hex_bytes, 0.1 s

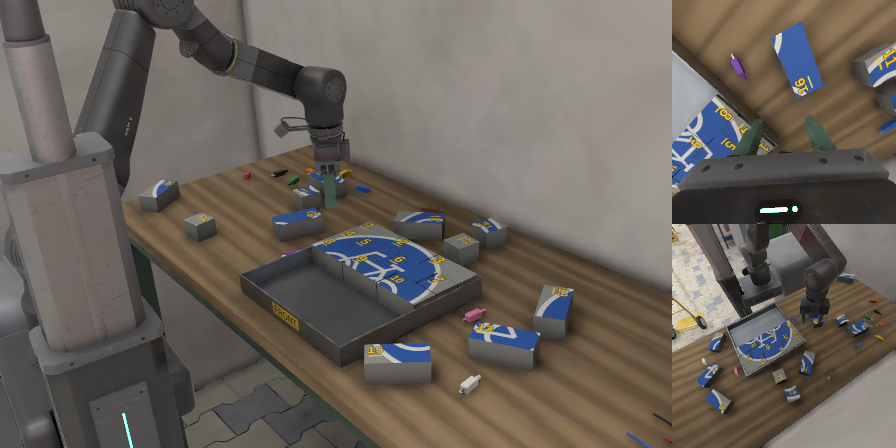R -54 608 1401, 0 100 -1, 0 1 100, 60. Camera 1555, -3 43 90, 100 7 0

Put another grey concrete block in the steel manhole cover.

86494D80F81A80070273B
